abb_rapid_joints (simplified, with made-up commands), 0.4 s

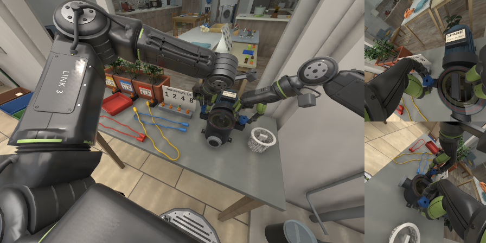R joints 95 33 -83 86 114 -69 -34, 494 -49 152, 0 -1 -100, 6 100 -1, 27, tips 17 26 124, 24 67 125, 6 68 125, -10 43 56, -22 42 51. L joints 123 23 -114 106 81 -86 112, 497 107 157, 1 -1 -100, -83 -55 0, 27, tips 15 -24 124, 23 -67 126, 6 -67 125, -10 -42 56, -22 -41 51. Torso joints 311. Base. Head 24 46. Camera 95 32 481, 63 28 -72, 41 -91 0
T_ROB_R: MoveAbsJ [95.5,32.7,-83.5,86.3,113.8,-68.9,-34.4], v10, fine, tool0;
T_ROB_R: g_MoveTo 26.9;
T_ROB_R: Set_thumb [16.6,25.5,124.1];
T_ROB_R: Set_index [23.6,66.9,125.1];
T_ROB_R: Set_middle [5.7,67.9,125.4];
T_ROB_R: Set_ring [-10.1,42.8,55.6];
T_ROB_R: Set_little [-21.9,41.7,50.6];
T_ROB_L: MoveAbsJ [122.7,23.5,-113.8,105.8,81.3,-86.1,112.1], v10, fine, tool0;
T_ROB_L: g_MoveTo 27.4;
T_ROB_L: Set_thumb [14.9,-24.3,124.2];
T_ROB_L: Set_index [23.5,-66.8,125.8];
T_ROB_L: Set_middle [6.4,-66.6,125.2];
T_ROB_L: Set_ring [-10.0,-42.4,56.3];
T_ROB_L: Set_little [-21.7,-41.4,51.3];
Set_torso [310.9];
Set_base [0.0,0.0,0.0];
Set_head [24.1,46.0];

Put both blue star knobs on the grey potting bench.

T_ROB_R: MoveAbsJ [92.9,21.4,-78.5,65.9,122.8,-92.0,-71.3], v300, fine, tool0;
T_ROB_R: g_MoveTo 12.3;
T_ROB_R: Set_thumb [16.1,51.9,115.5];
T_ROB_R: Set_index [22.0,56.0,122.0];
T_ROB_R: Set_middle [5.5,55.2,121.1];
T_ROB_R: Set_ring [-10.2,42.7,55.7];
T_ROB_R: Set_little [-21.0,40.8,51.2];
T_ROB_L: MoveAbsJ [120.8,12.7,-114.8,90.8,94.7,-101.1,135.5], v150, fine, tool0;
T_ROB_L: g_MoveTo 12.8;
T_ROB_L: Set_thumb [19.0,-52.5,115.1];
T_ROB_L: Set_index [21.8,-51.6,120.9];
T_ROB_L: Set_middle [5.7,-52.8,119.8];
T_ROB_L: Set_ring [-10.1,-42.6,56.0];
T_ROB_L: Set_little [-21.2,-41.0,51.7];
Set_base [0.1,0.0,0.0];
